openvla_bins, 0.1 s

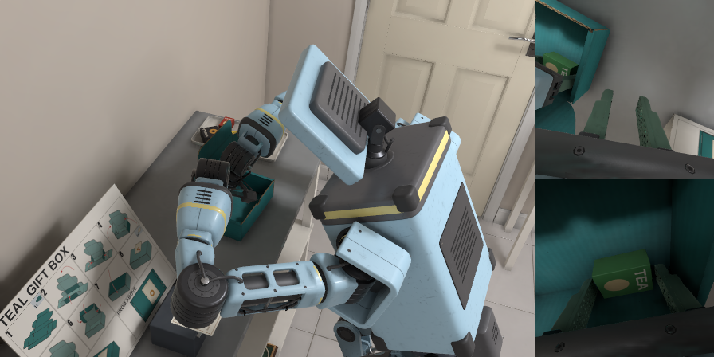R -148 81 1599, -33 64 70, -42 57 -71, 71. L -142 115 1414, -9 59 80, -24 77 -59, 30. Base. Camera 1975, 5 -77 -63

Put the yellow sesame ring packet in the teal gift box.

131 121 120 128 128 128 165 128 128 128 128 128 128 69 128 128 128
